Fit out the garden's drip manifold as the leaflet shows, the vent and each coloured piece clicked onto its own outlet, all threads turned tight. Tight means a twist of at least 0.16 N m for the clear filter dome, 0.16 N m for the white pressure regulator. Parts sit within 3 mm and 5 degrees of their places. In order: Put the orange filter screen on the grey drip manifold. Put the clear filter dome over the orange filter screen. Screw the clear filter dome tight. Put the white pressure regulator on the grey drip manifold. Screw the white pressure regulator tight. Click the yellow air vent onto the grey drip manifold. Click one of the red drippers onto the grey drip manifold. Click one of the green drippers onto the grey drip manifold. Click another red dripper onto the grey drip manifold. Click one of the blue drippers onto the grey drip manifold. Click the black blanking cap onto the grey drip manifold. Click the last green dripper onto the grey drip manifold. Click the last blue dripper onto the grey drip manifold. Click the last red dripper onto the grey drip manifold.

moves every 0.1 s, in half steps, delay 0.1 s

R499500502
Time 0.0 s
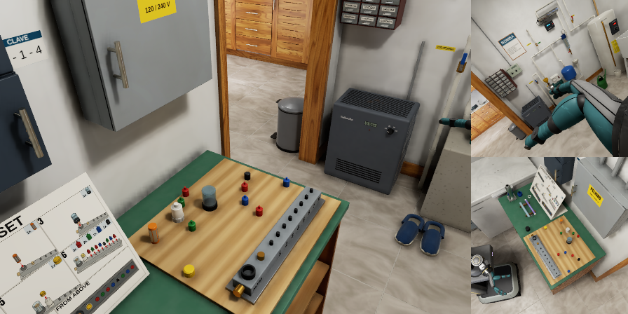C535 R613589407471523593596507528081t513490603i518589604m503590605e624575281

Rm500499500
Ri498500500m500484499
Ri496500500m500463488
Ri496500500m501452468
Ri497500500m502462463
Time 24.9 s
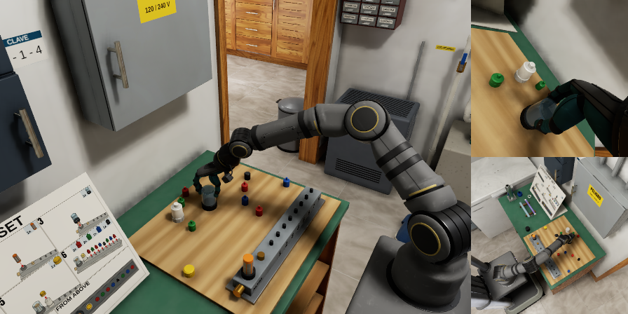C535 R478672456500600500408500538036t513514605i518563606m504563605e573598424

R520456448500428500500m500494498
R527460436500408500500t501516497
R530464428497398501500t501519496i499488497m500493498
R531468426497396501500t502521495i499487497
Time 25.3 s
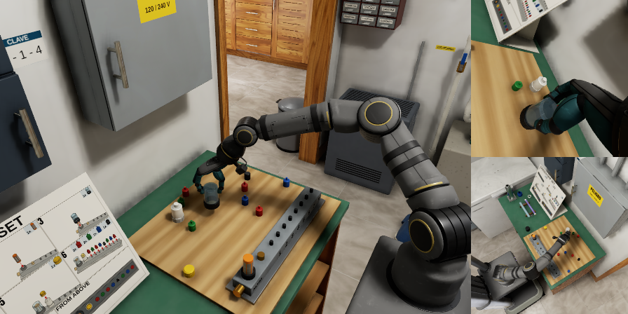C535 R481664447501600501400501501036t513514604i518563605m503562605e581601429

R532468424497394501500t502522495m500493498
R532470424498394499500i500487497e476546512
R530470424498394499500e459538501
R530472424499396497500e448528490
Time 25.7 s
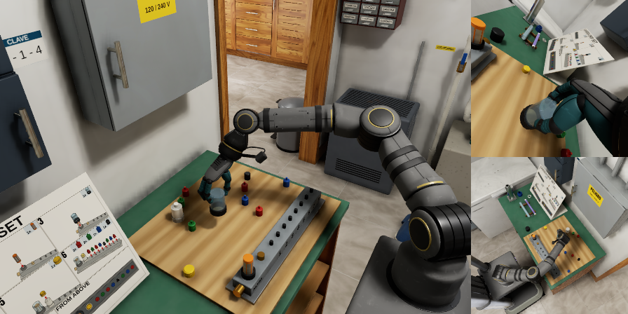C535 R487658433499600501421500438035t513514604i517562605m503562605e582609434

R530470424499396497500e440516478
R533470423499394497500e434512472
R532470424498394499500
R530472424498394499500
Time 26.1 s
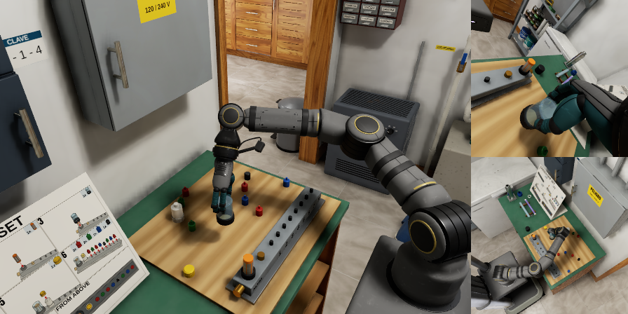C535 R493653419500600500477500403035t513514604i518562605m503562605e573613431

R530472424501396498500
R531470422501396498500e445478448
R533470423501396498500e454462443
R531470422501394498500e464430423
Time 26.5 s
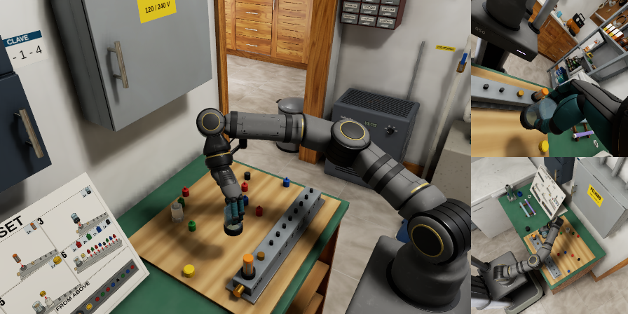C535 R498648405499600500543501410035t513514604i518562605m503562605e562612424

R530472424501396498500e476400398
R529476432501406498500e488396388
R526486446498422499500e498420402
R518506464498448499500e501460442
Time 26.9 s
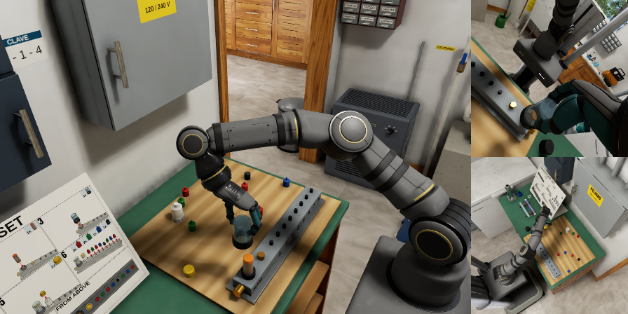C535 R504643391500600500589500455035t513514604i518562605m503562605e557596407

R509524482500472500500
R504522495
R500510500500496500500
hold
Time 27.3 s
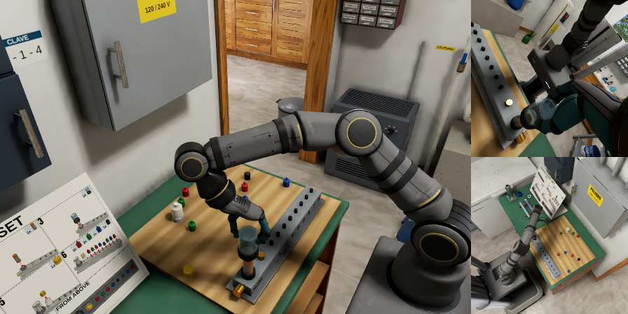C535 R506646386500600500598500478035t513514604i518562605m503562605e557591400

hold
R502502501
R502514501
R502528501
